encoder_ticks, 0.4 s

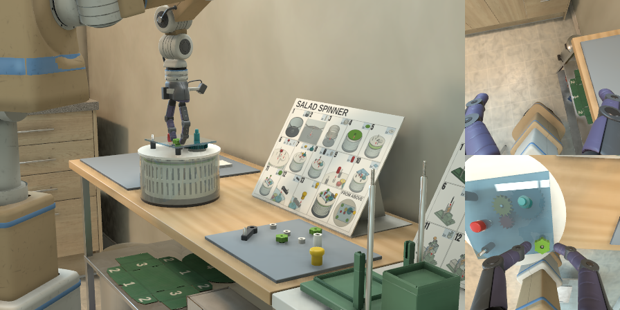R joints 108 35 -127 110 -60 5 -71, 364 -282 183, -1 0 -100, -62 -79 0, 36, tips 0 -27 146, 0 26 147. L joints 115 17 -126 116 -75 -9 -44, 419 272 251, 34 31 -89, 67 -74 0, 126, tips 0 95 133, 0 -94 134. Torso joints 635. Base. Camera -1197 -1069 500, 91 37 -21, 37 -93 -1
3273,2448,598,3296,1365,2102,1241,36,0,-27,146,0,26,147,3358,2244,619,3367,1197,1946,1551,126,0,95,133,0,-94,134,635,0,0,2048

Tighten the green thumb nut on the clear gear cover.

3267,2446,597,3293,1368,2099,1236,25,0,-21,146,0,21,147,3358,2244,619,3367,1197,1946,1551,126,0,95,133,0,-95,133,635,0,0,2048
